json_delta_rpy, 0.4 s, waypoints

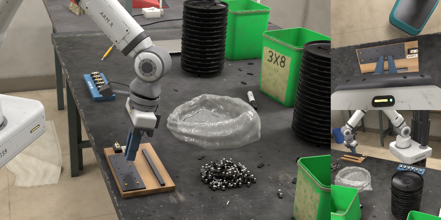R 549 -74 815, -19 -12 -98, -54 84 0, 12. Camera 919 -1003 1385, -27 87 -42, 95 31 3

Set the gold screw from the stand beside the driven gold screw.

{"arm": {"position": {"x": 0.3, "y": -1.3, "z": -2.6}, "rotation": {"roll": -3.1, "pitch": 5.2, "yaw": 20.3}}}
